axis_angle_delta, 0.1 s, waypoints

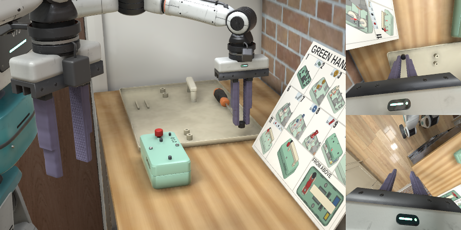R 323 -330 236, 0 0 -100, 52 85 0, 49. L 609 284 55, 1 0 -100, -97 -25 -1, 16. Base. Camera 529 -1031 574, -7 93 -36, 100 6 -3

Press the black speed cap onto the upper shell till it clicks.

right position: 0.0 0.0 0.0; rotation: 0.70 -0.71 -0.11 0.5
left position: -0.9 -0.6 5.3; rotation: 0.26 0.92 -0.28 0.3; gripper: 0.0
base: 0.0 0.0 0.0
